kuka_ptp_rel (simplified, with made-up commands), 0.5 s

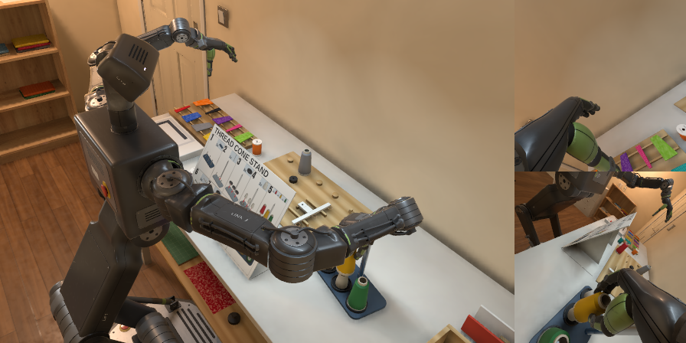R joints 101 75 -104 71 130 -95 -100, 403 -465 161, -1 0 -100, -10 100 0, 32, tips 15 22 124, 24 69 125, 6 68 125, -10 43 56, -22 42 51. L joints 100 73 -76 103 71 -67 33, 543 370 330, 26 0 -96, -96 1 -26, 96, tips 15 12 123, 21 -106 124, 4 -106 125, -13 -107 122, -28 -104 102. Torso joints 447. Base. Camera -263 -927 1008, 48 63 -61, 81 -59 2

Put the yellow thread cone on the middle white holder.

R: PTP_REL {A1 -5.31, A2 -1.07, A3 -4.14, A4 -1.06, A5 2.10, A6 7.06, A7 -5.70}
R: GRIP(17.1)
L: PTP_REL {A1 -0.11, A2 0.09, A3 -0.05, A4 0.11, A5 -0.07, A6 0.14, A7 0.07}
SET_torso({t1 1.0})
